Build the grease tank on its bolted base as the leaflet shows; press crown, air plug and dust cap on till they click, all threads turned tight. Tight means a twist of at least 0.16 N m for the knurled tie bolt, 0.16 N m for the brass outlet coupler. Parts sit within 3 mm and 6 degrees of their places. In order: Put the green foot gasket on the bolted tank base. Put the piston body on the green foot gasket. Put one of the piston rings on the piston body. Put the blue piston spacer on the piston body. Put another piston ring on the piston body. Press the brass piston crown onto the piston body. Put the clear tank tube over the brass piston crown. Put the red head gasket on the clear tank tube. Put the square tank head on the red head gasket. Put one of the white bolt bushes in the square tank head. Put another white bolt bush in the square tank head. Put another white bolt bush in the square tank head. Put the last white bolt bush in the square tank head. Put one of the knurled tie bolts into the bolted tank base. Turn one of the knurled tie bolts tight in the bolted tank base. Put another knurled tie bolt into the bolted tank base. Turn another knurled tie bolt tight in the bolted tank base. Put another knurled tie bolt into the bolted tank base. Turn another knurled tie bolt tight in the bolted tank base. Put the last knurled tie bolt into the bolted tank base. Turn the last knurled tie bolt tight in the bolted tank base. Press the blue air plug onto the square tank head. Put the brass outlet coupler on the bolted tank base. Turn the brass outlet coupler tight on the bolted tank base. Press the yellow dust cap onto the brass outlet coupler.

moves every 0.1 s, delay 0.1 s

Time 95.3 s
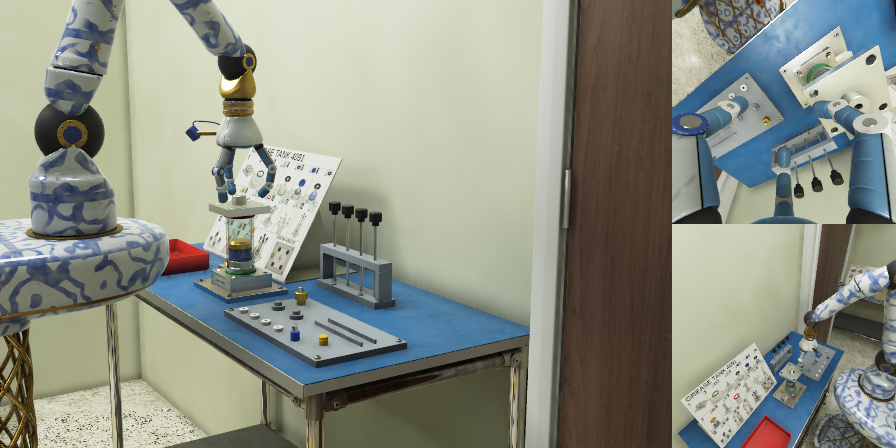C511 R456569672501600501552498585072t500449647i536520643m466520642e412453628

R504511466t500512492i490494493m510495494
R504515469499502500500t500512489i491495497m508496498
R505521472499502500500t500512489i495497499m505498500
R504525476499502500500t500510493i496498500m503498500
R502528481499502500500t500508497
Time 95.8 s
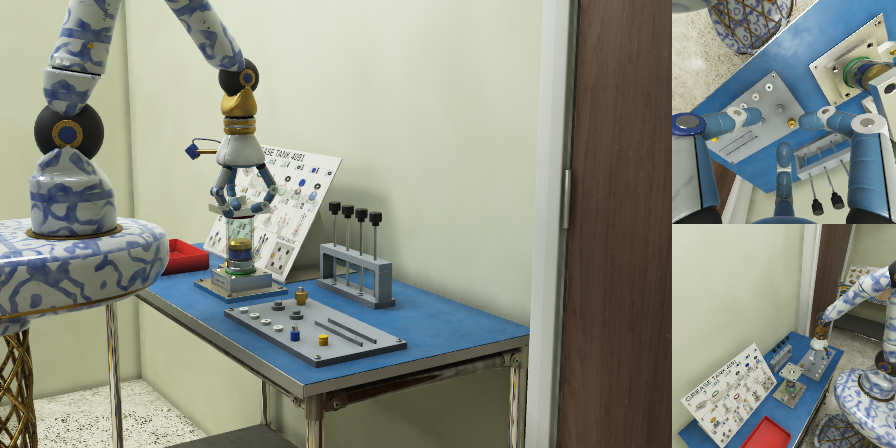C511 R459576654501600502555498584039t500467636i522512632m479512632e413453624

R502531485t500506499
R501533490500502500500t500505500
R500534495t500497501i493496497m506496497
R500535499499502499500t500501500i500499500m500500501
R500534500i501501501m499501501
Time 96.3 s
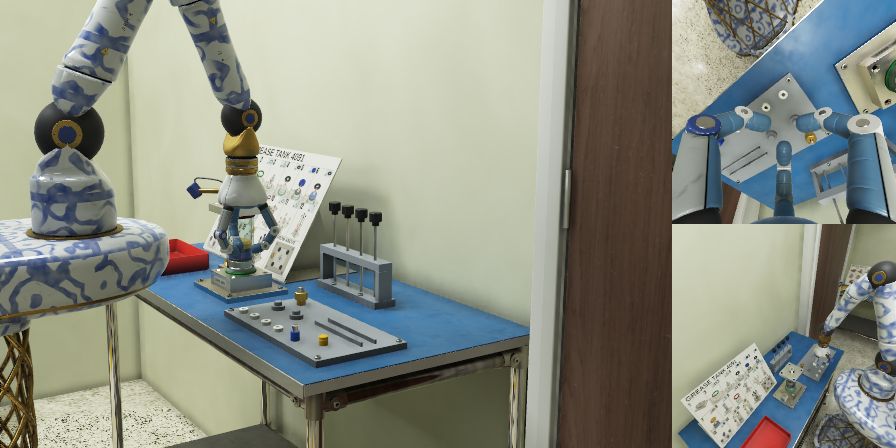C511 R459594647500600501557499582029t500476633i519511632m481511632e429459627

R500531500500502500500i503502501
R500528499
R500524499500501499500t500501500
R499518500
R499512500
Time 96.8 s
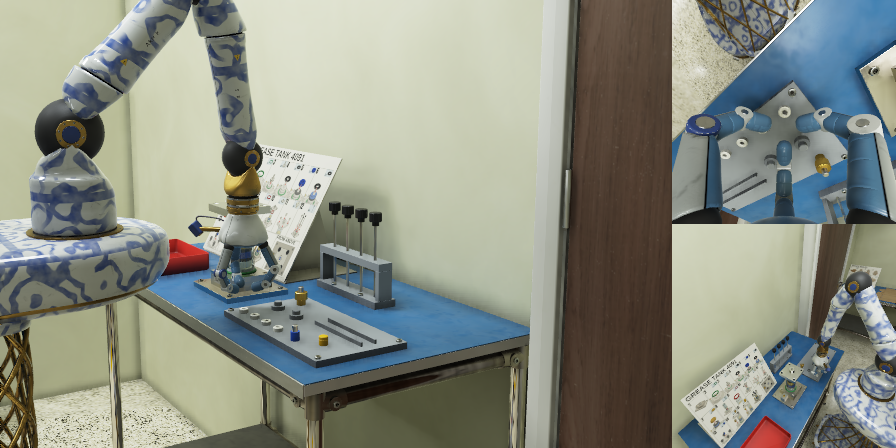C511 R460611647500600501560499580030t500477632i520511632m481511633e443470636

hold
hold
hold
hold
R501507500
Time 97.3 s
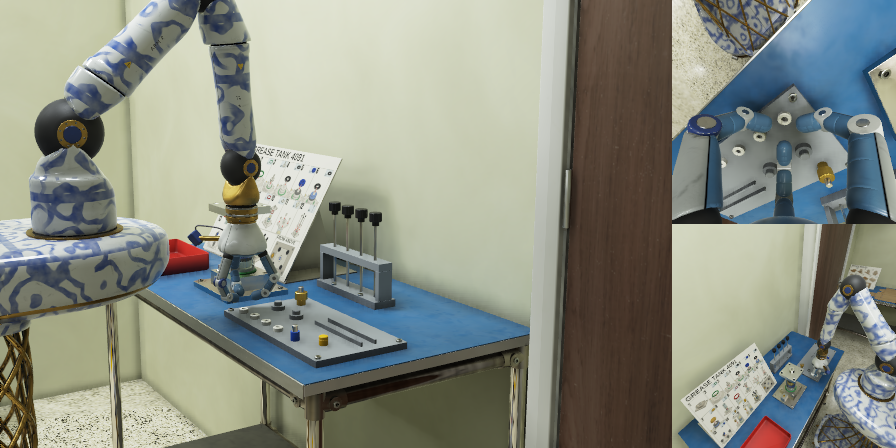C511 R459615647501600501560499580030t500477633i520511632m481512633e445473638

R500515501
R500516501500501500500
R500513500
R500507500
hold
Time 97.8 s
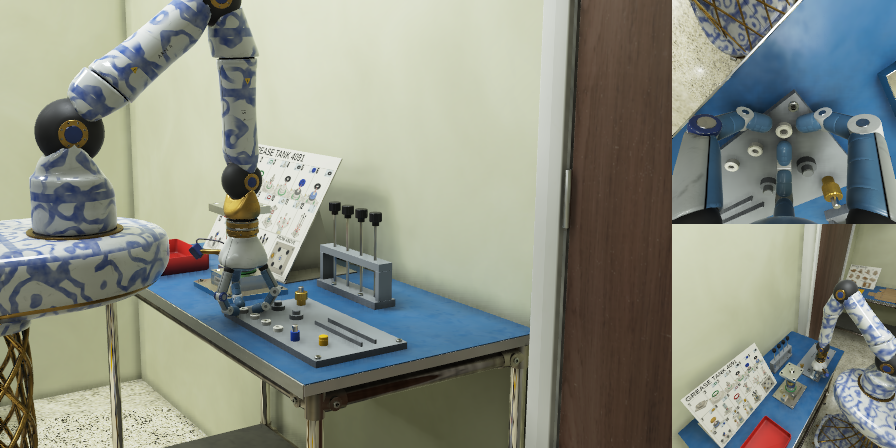C511 R460621647501600501561499580029t500477632i520511632m481511632e449478641

hold
R500498500t500505500i496498500m504498500
R500496500
R500496500i496498500m504497500
Rt500503500i496497500m504497500
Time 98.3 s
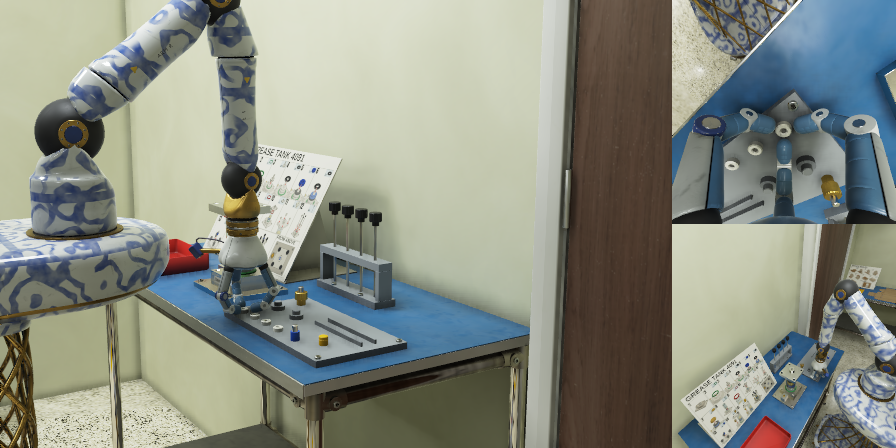C511 R460620647501600501561499580022t500482632i517510632m484510632e449478641

Rt500503500i496497500m504497500
Rt500504500i496497500m504498500
Rt500504500i496498500m504498500
R500499500t500504500i496498500m504498500
R500493500t500500499i499500499m501499499
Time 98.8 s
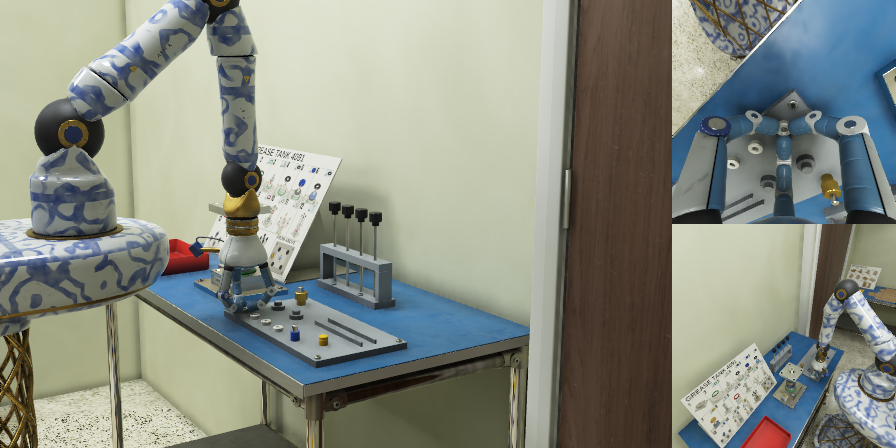C511 R460620647501600501561499580012t500486633i512507633m488507633e449477641

R500486500t500502497i495498496m504497496
R499477500t500505496i492496493m508495493
R500469500t500506496i491495493m509495493
R500460500
R500453501
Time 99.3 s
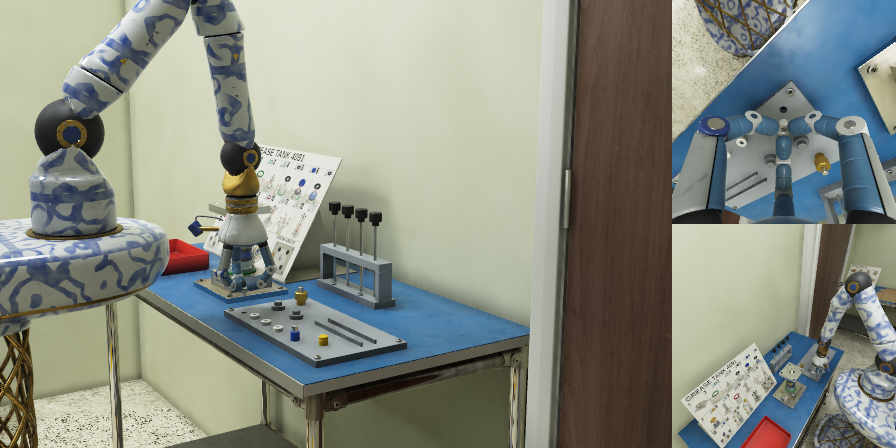C511 R460608647501600501561499579012t500485632i512507633m488506633e442469636

R501451506
R502453514
R503459525
R505466534500499501500
R506474542
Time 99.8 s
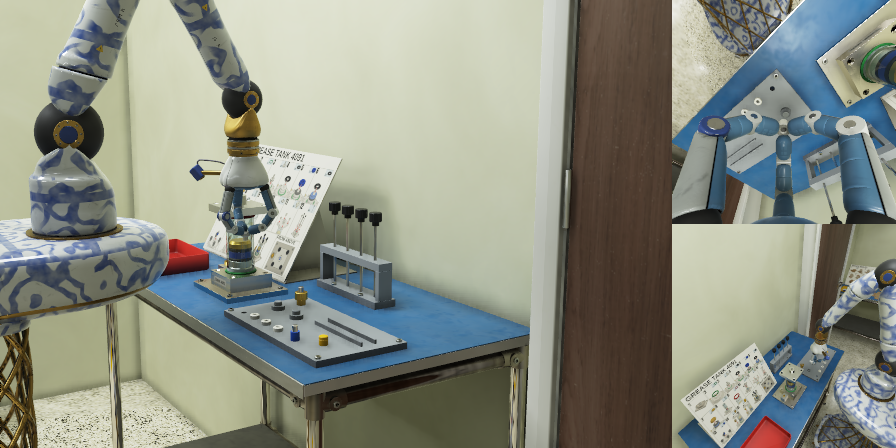C511 R460583655501600500561499580012t500485632i512506633m488506633e421456627

R506481547
R506484549
R506485549
R505487547
R505488544
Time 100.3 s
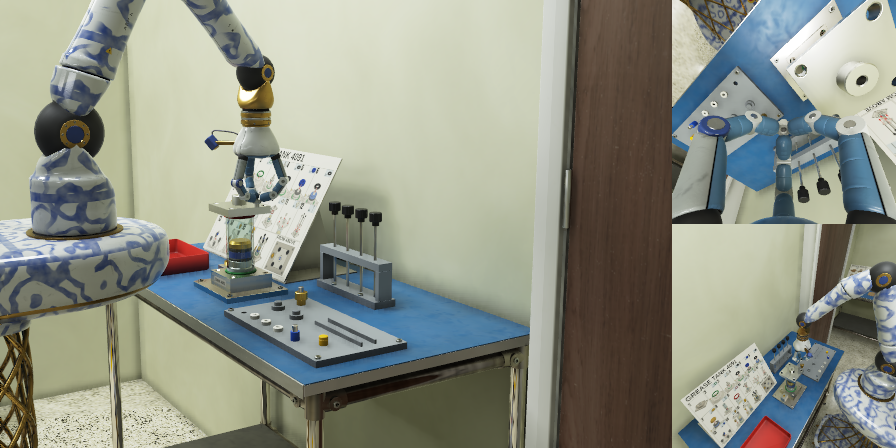C511 R464572681501600500560500580012t500485632i512506633m488506633e421457634

R504490534
R503493523
R502496511
hold
R500500500
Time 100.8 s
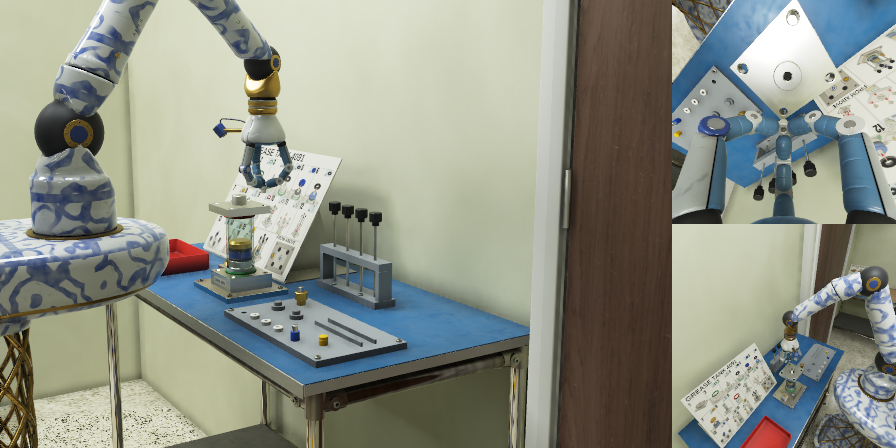C511 R466568695501600500560499580012t500485632i512506633m488506633e425461641

hold
R500501500
R499507499
R499513499
R500514500
R500512500
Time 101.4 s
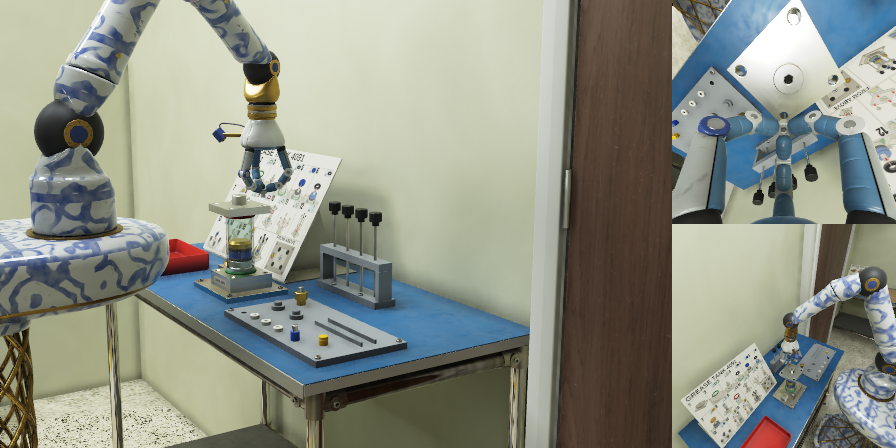C511 R465572695501600501560499580012t500485632i512506633m488506633e426461642

R499509500
R499508500
hold
R500501500
hold
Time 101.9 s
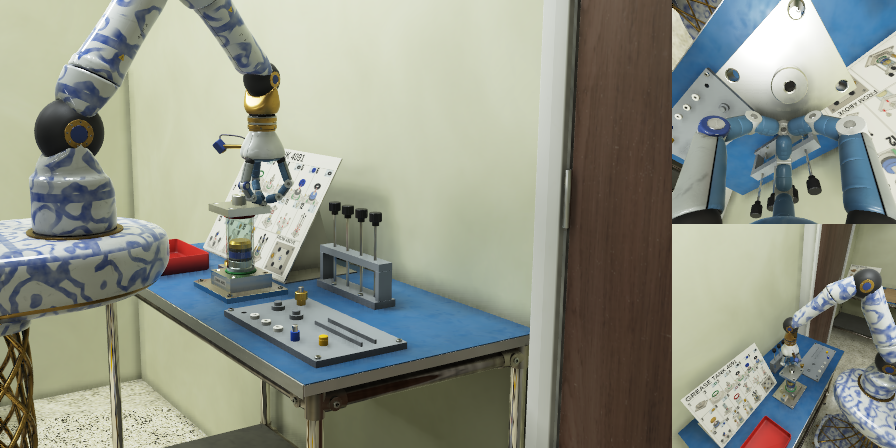C511 R465577695501600501560499580012t500485632i512506633m488506633e428463644

hold
Rt500503498i495497497m505497497
R500500500500501500500t500501500i499500500m501500500
R500499500500500500500t500499500i501501500m499501500
R500498500t500498500i502501500m498501500
R500491499t500497500i503501500m497501500
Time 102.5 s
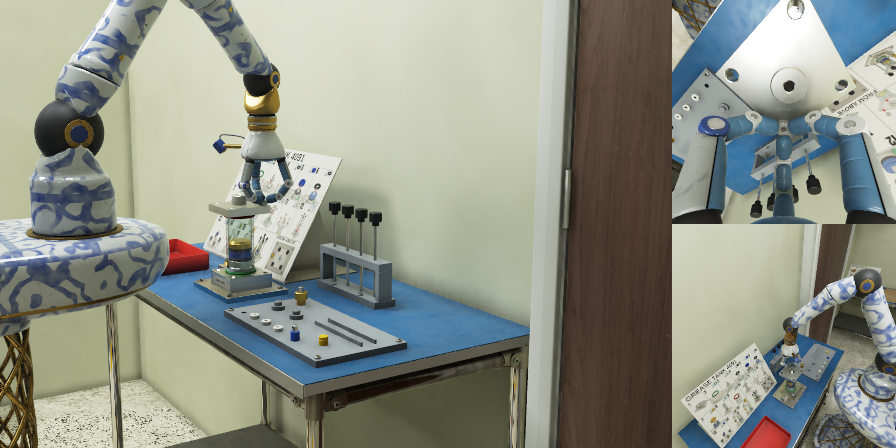C511 R465576695501600501560499580012t500485632i512507633m488507633e428463644

R500484496t500493500i507504500m493504500
R500485483m493504500
R501491468t500495500
R501504459t500498500i502502500
R500516456
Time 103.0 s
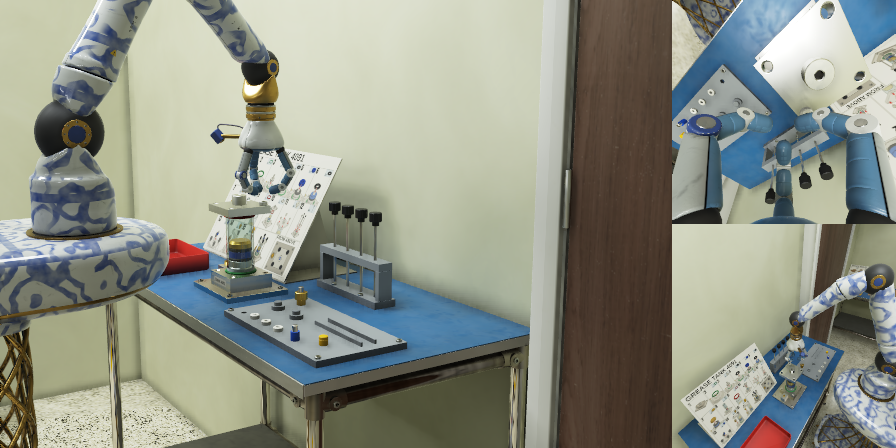C511 R466571685501600501560498580028t500478632i519510633m481511633e423459638

R500522456
R501523456
R501522456
R500523456
R500524457
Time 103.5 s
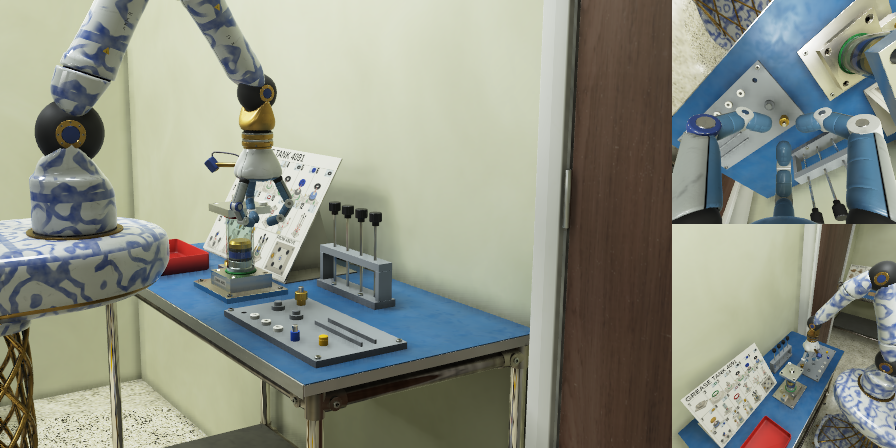C511 R466582662501600501560499580030t500477632i520511633m480511633e424458630

R500527458
R500532464
R500537470
R500541479
R500541488
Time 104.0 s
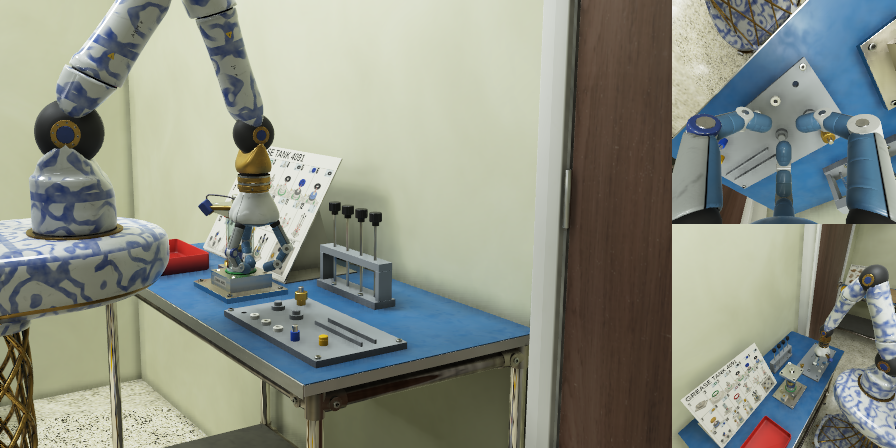C511 R465602640500600501560499580030t500477632i520511633m480511633e436463626

R500533495
R500523498
R500512499
hold
hold
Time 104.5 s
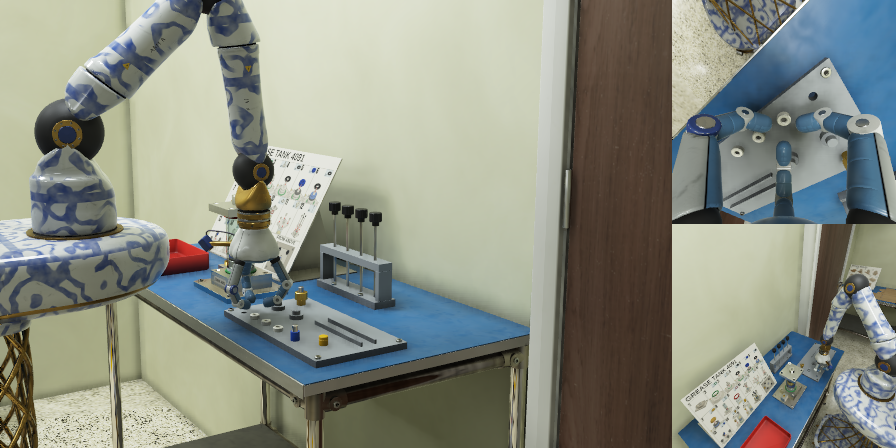C511 R466615638500600501560499580030t500477632i520511633m480511633e449474630

hold
hold
R500507500
R500514500500501500500
R500515500
R500513500
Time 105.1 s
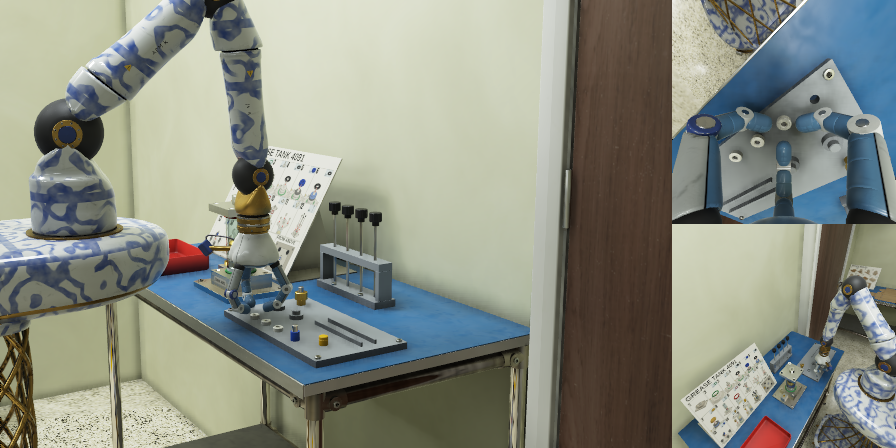C511 R466618638500600501560499580030t500477632i520511633m480511633e451476631

R500507500
R500502500
hold
hold
R500498500t500505501i496498501m504498501
R500496500
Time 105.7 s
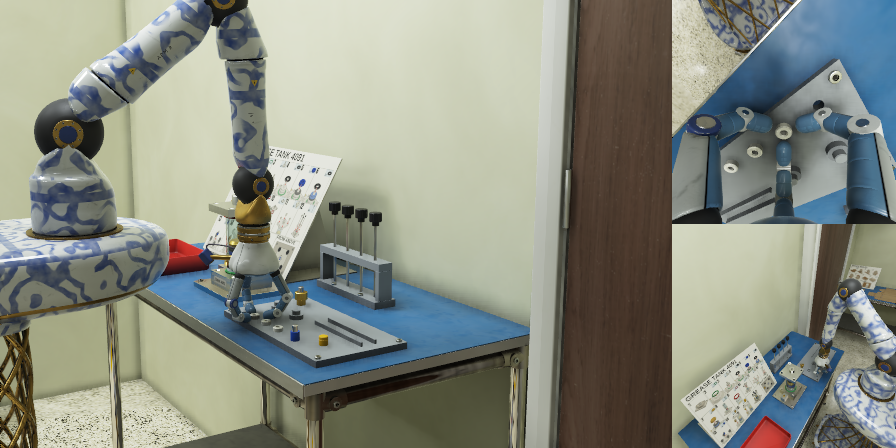C511 R466621638500600501561499580029t500477632i519511632m480511632e453479633

R500496500t500505500i496497500m504498500
Rt500504500i495497500m505497500
Rt500504500i495497500m505497500
Rt500504500i495497500m505497500
Rt500504500i495497500m505497500
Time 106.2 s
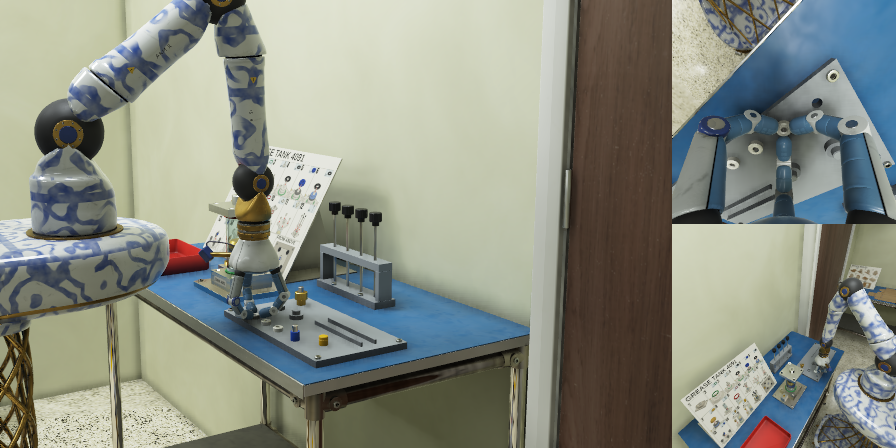C511 R466620638500600501561499580014t500485633i512507633m487507633e452478632

R500499500t500500499i498499499m501499499
R500494500t500502498i495497496m505497496
R500486500t500503497i495497495
R499476501i494497495m506497495
R498468503t500504497
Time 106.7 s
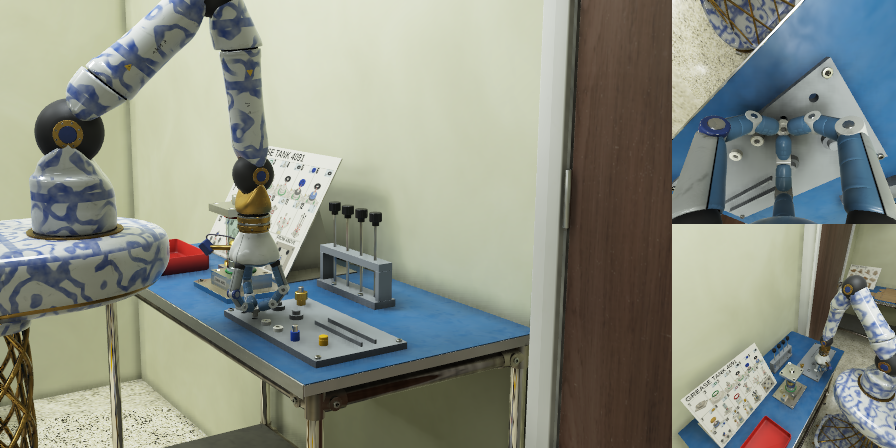C511 R466616638501600501561499580012t500485633i512506633m488506633e450475631

R494461508t500505497i493497495m507497495
R488456515500499500500i492496495m508496495
R482460523500495500500t500506496i491496494m508496494
R477466529500491501500i491495493m509495494
R474471533500488501500
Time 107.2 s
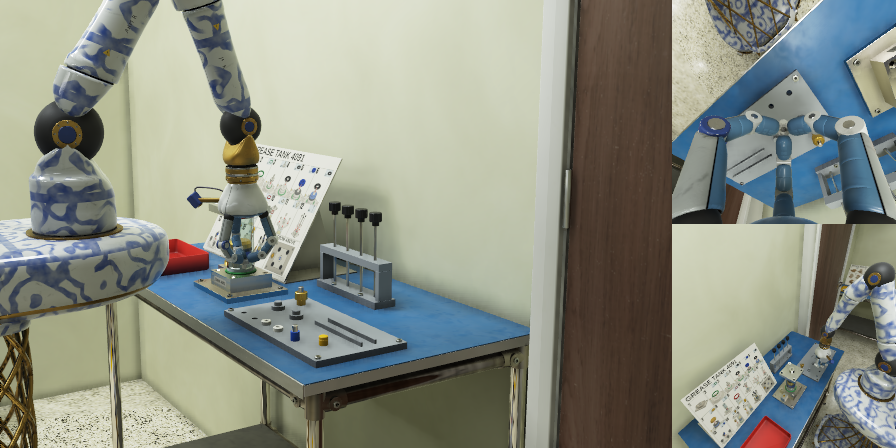C511 R459594646502600501557499582012t500486633i512506633m488507633e430460627

R473475537500486501500
R474477540500485501500
R478477541500485501500
R481477543501484501500
R485477544501484501500
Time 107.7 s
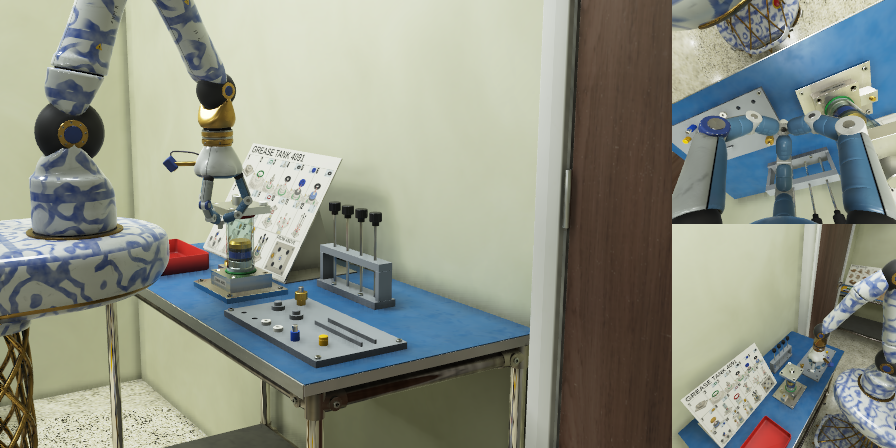C511 R446580667502600500533499594012t500485633i512506633m488507633e413454629

R489477546500485501500
R492478547500485501500
R494481546501485501500
R496485543501487500500
R497495533501490500500
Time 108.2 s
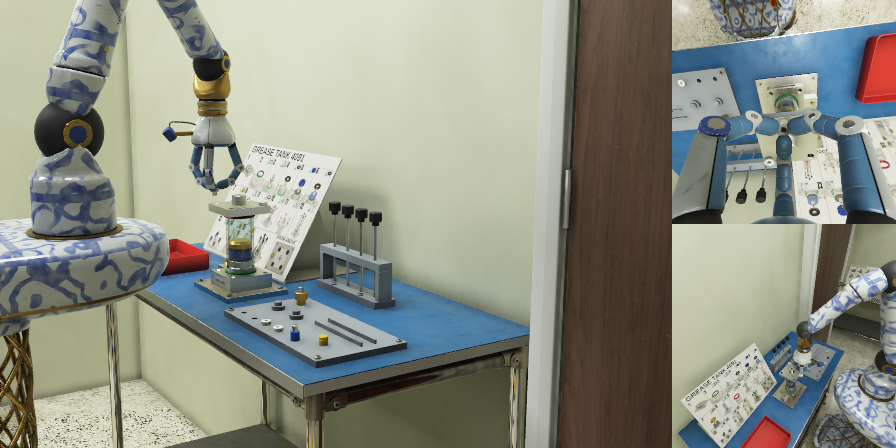C511 R441568692501600500504500600012t500485633i512506633m488507633e413454635

R498504521501493500500
R499504510501496500500
hold
Re504501498
hold
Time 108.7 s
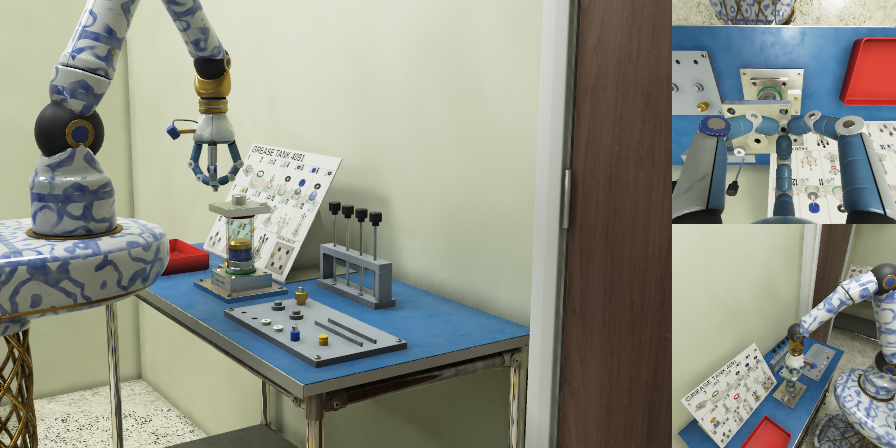C511 R440569701501600501495499600012t500485633i512506633m488507633e417457640

hold
R499508500i490496493m508494494
R499514500
R499514500
R499512500
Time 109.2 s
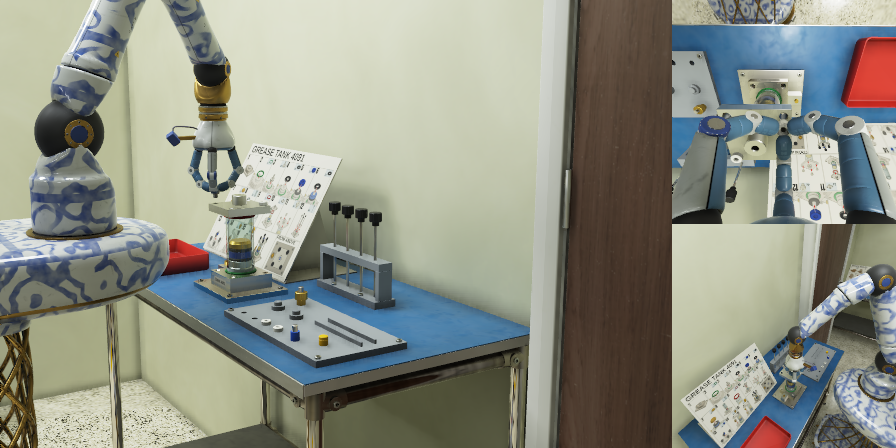C511 R440573701501600501495499600012t500485633i512506633m488507633e419458641

R500510499
R500508499
R500504500500500500500
hold
hold
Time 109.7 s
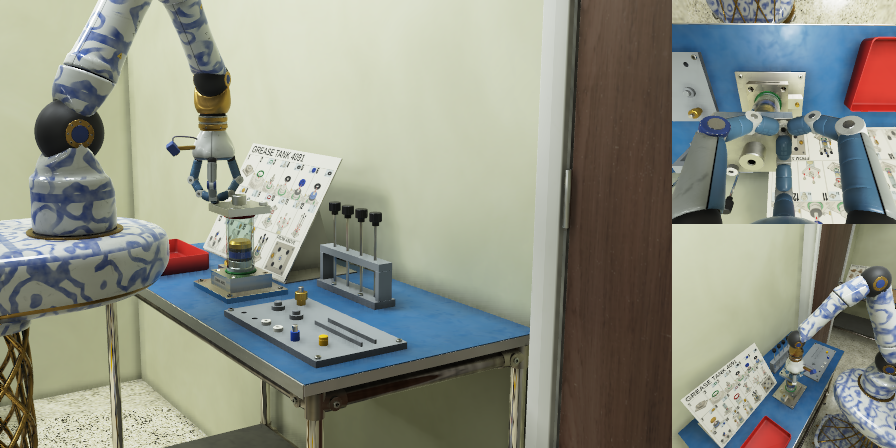C511 R440577700501600501495499600012t500485633i512506633m488507633e421460643

Rt500505497i492497495m506495496
Rt500502499i497499498m502498498
Rt500499500i501500500m499500500
R500498500t500498500i502501500m499501500
R500489499t500497500m498501500
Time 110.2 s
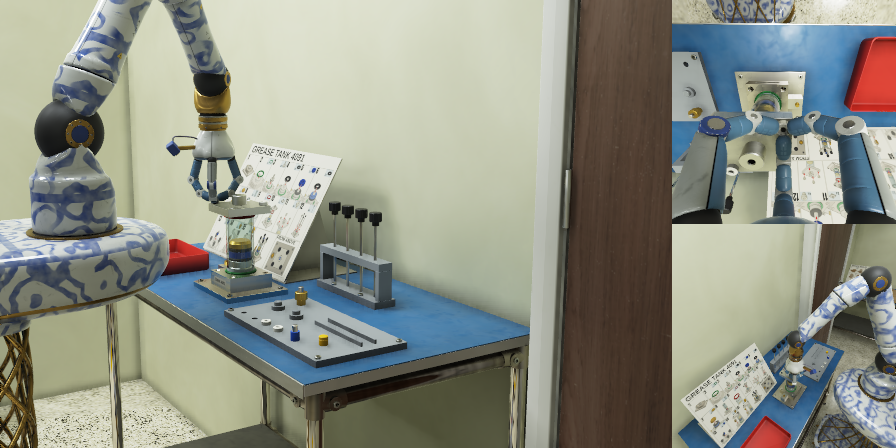C511 R440577700501600501495499600012t500485633i512506633m488506633e421460643

R502482496500502500500t500495500i506503500m495503500
R509483481500505500500t500493500i507505500m493504500
R516490466500508500500t500495500
R519502457500509500500
R520513454499509500500
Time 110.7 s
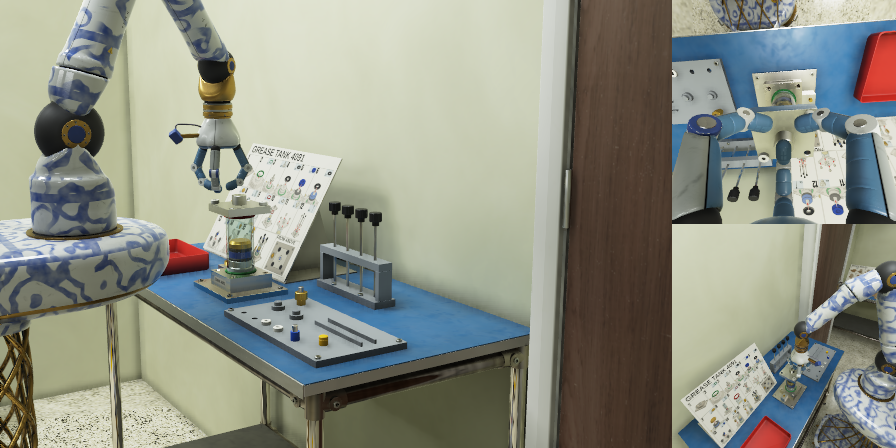C511 R445570690501600501504499600028t500478633i519511633m481511633e416456635

R521518454499509500500
R521519454499509500500
R521519454499509500500
R521518455500509500500
R521518455500509500500
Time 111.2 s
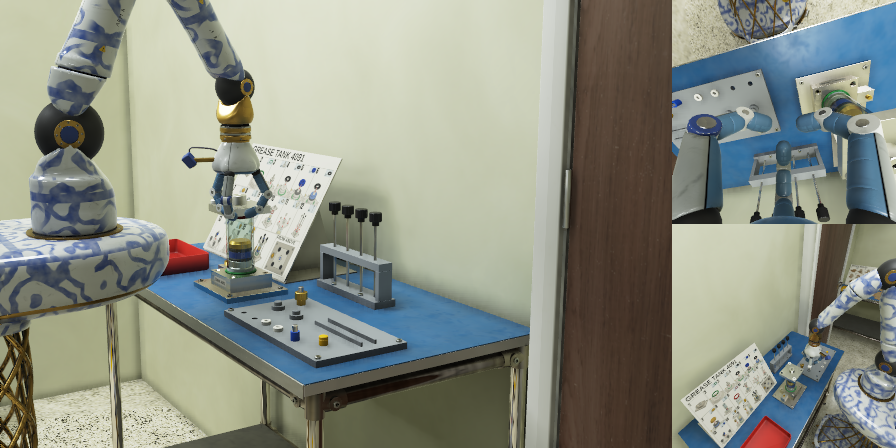C511 R456581664500600501521499598030t500477633i520512633m480511633e418455629

R520519454499510500500
R520520454499510499500
R520521455499509499500
R519527459499509500500
R516534465499509500500
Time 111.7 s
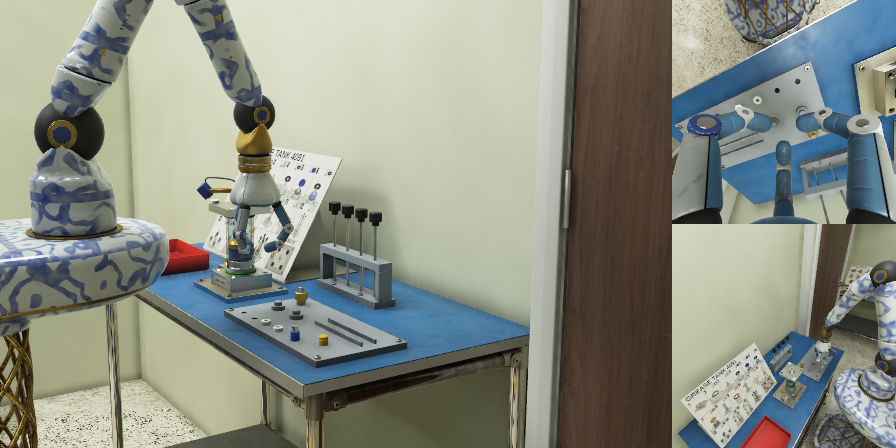C511 R467592639500600501539499592030t500477633i520512633m480511633e429459622

R511541474499509499500
R507544484499509499500
R504537493499507499500
R501527498499505499500
R500513500
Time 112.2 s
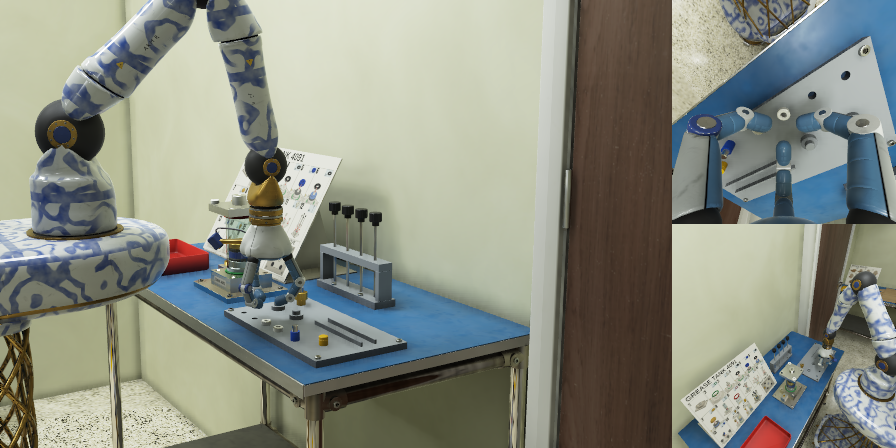C511 R472613628500600500552500585030t500477633i520512633m480511633e448472621

R500504500
hold
hold
hold
hold
R500506501501500500500
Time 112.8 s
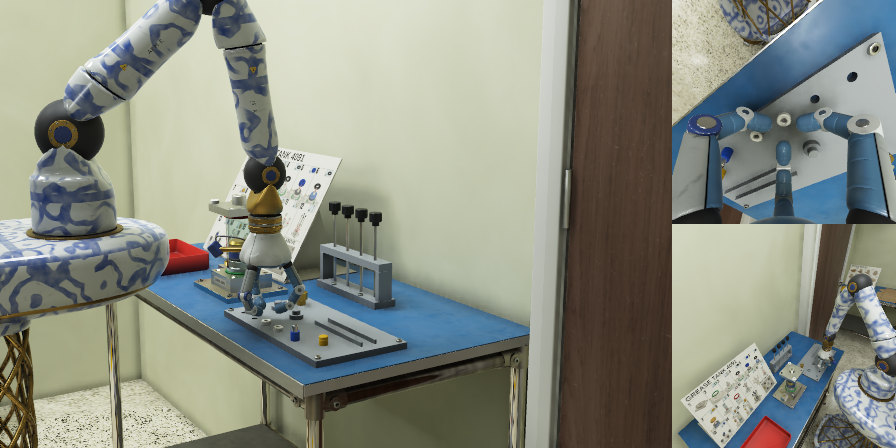C511 R471615628500600500553500585030t500477633i520512633m480511633e451475623

R500513501
R501514500
R500512500
R499507499
hold
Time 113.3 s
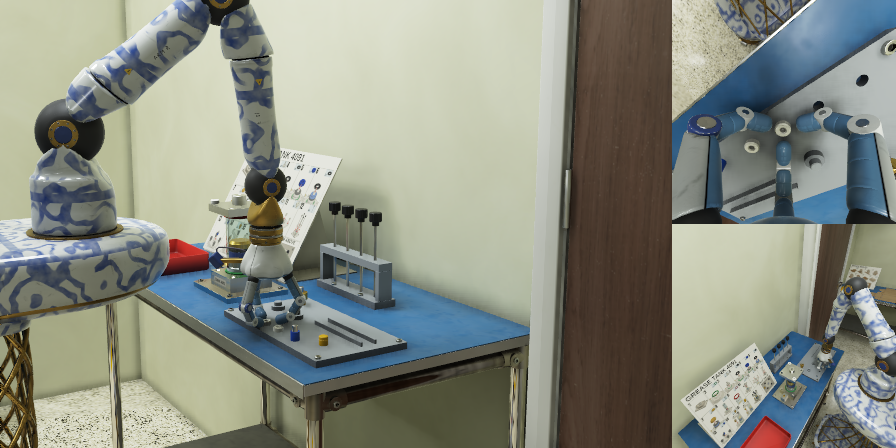C511 R472621628500600500553500585030t500477633i520512633m480511633e455479623

hold
R500498500t500503500i498498500m502499500
R500496500t500505500i496497500m504498500
Rt500505500i496497500
R500498500t500504500i496498500m504498500
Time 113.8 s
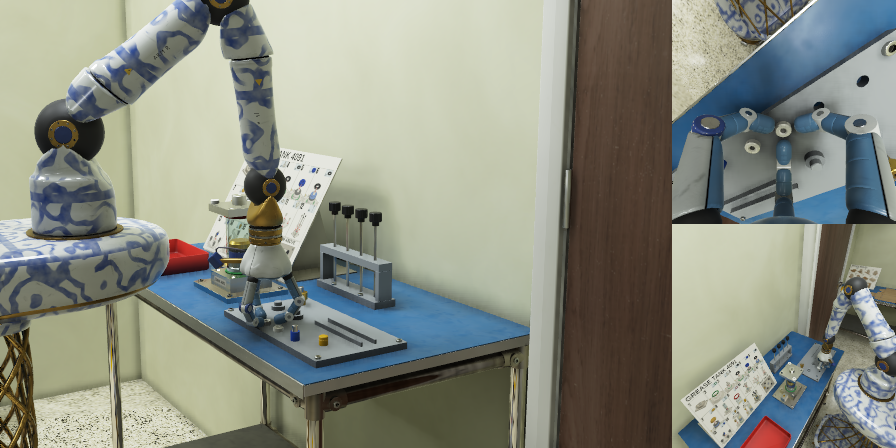C511 R472620628500600500553499585023t500481632i517510633m483510632e455479623

Rt500503500i495498500m504498500
R500500500t500503500i495498500m504498500
Rt500504500i496497500m504498500
R500499500t500504500i496497500m504498500
R500492500t500499500i499499500m500499500
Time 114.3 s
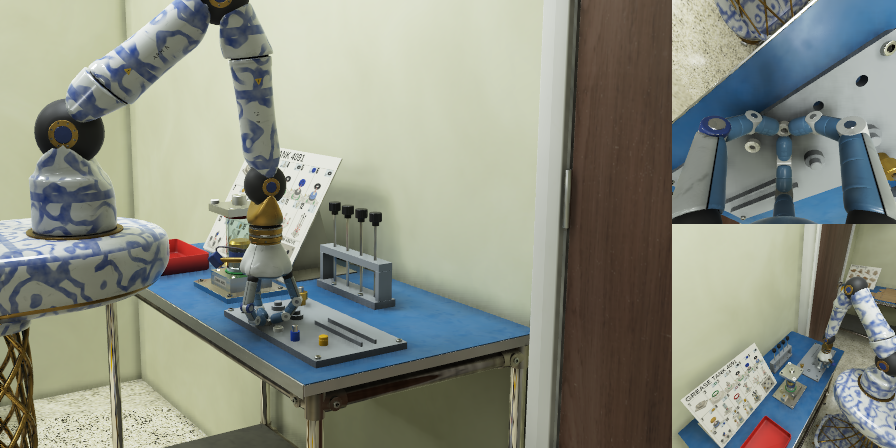C511 R472620628500600500553499585013t500485633i512507633m488507632e455479623

R500485500t500502498i496498497m503498497
R500475501500502500500t500503497i494497495m505497496
R500465505500505500500t500505497i493496495m507497496
R498458513500506500500t500506497m508496495
R495456522500507500500t500506496i492495494
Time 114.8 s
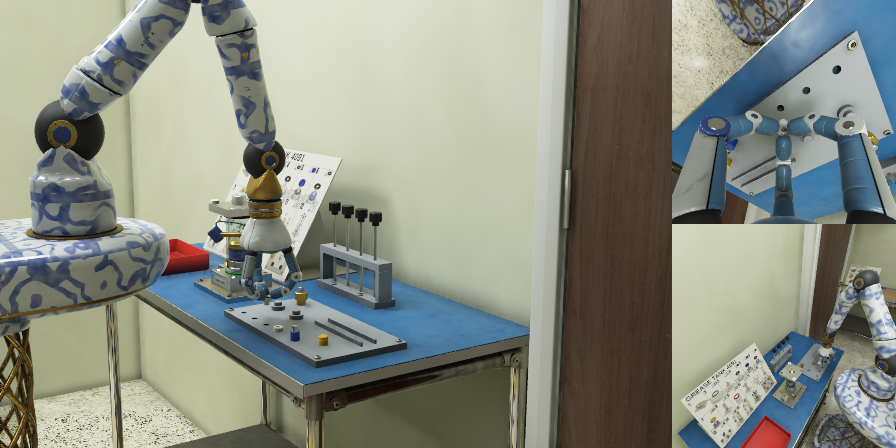C511 R471607630501600500557499582012t500486633i511507633m488507633e446470621

R494460532500507501500t500507496m509495494
R493466540500507501500i491494493m510495493
R492473545500507501500
R490476548501507501500
R490477548501508501500
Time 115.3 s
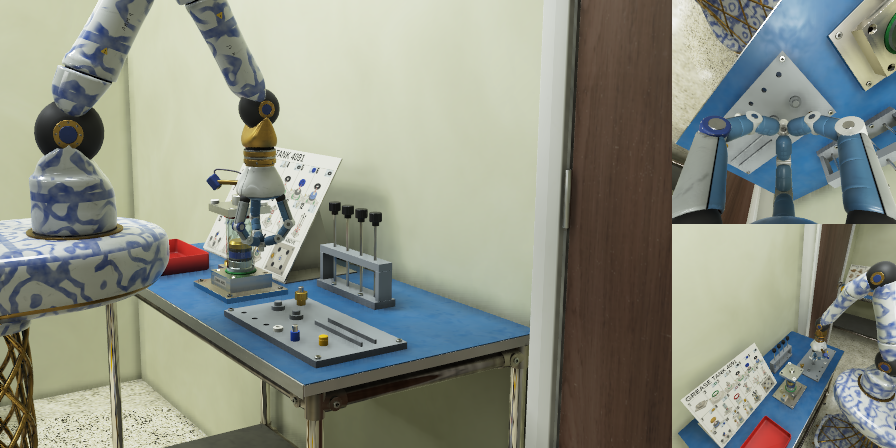C511 R467587650501600500568499573012t500486633i511507633m488507633e427459627

R490477549500508501500
R491478549500507500500
R491478548500507500500
R491477547501507501500
R491477547501507501500
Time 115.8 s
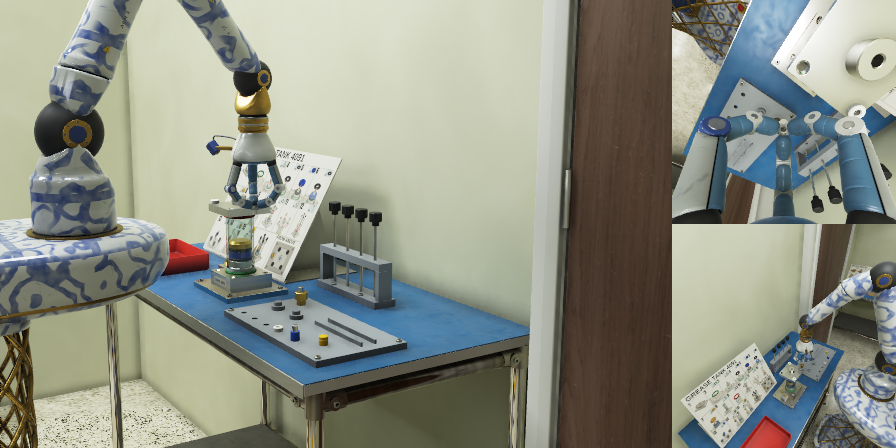C511 R462574677501600500578499562012t500486633i511507633m488507633e420457635

R491478548500507500500
R490480549500507500500
R490487548501507500500
R491495544501507500500
R494507530501505500500
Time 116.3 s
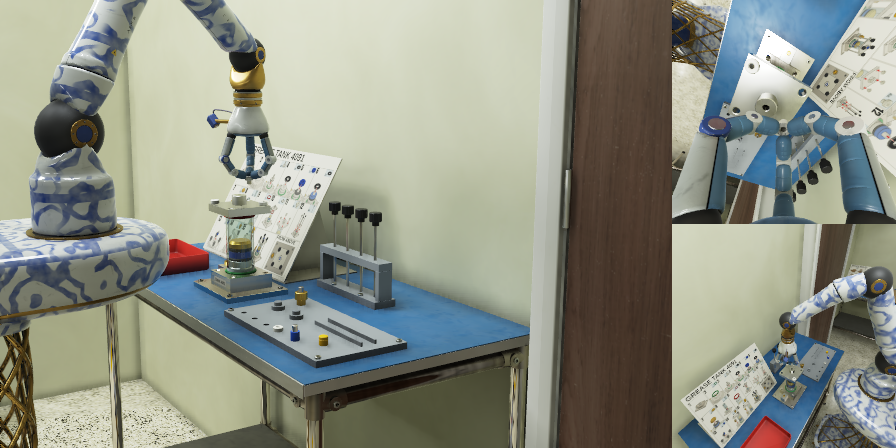C511 R457564704501600500586499551012t500486633i511506633m488507633e419459645

R497515514501503500500
R499512505
hold
Rt500508494
hold
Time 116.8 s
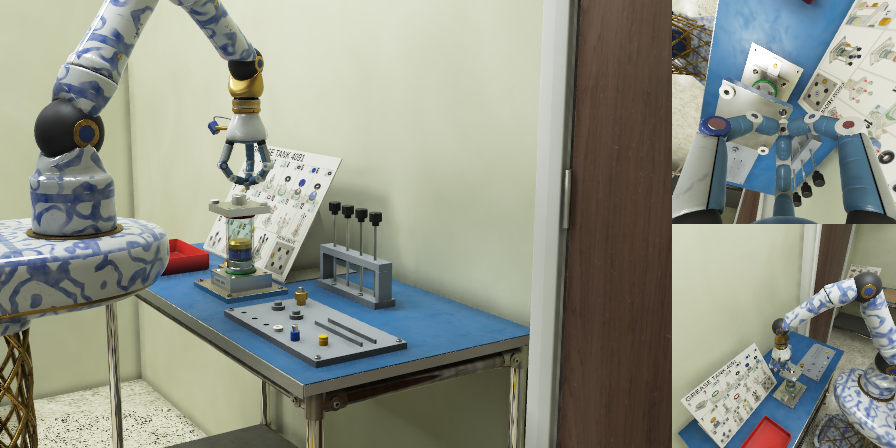C511 R456569711501600501588499547012t500486633i511506633m488507633e421463651

R500501499
R500506499
R500512499
R500513499
R500511499500501500500
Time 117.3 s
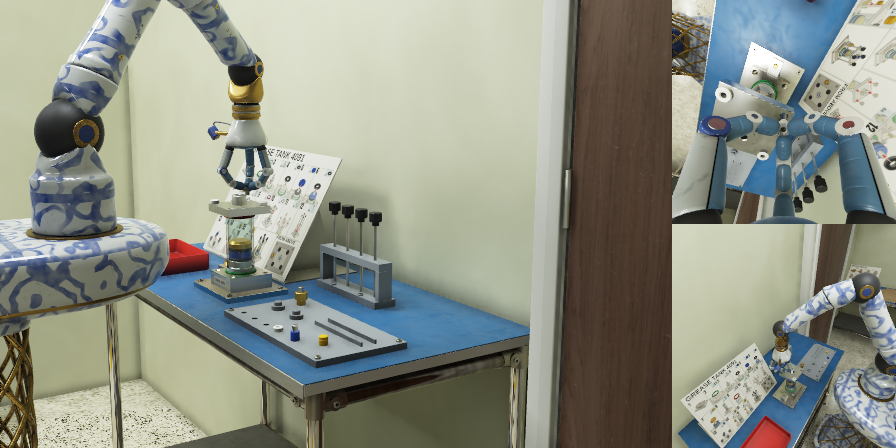C511 R456573710501600501588499547012t500486633i511507633m488507633e422464652

R499509499
R500507500
R500504500
hold
hold
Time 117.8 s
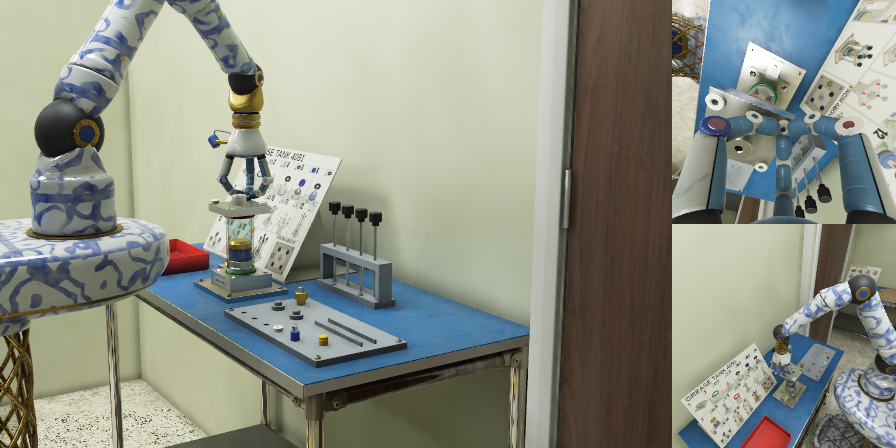C511 R456576710501600501589499546011t500486633i511507633m488507633e423465654

hold
Rt500506496i494495496m508496495
Rt500502499i498498499m503499499
Rt500499500i501500500m499500500
R500498500500499500500t500498500i501501500m498501500
R500490500t500497500i502501500
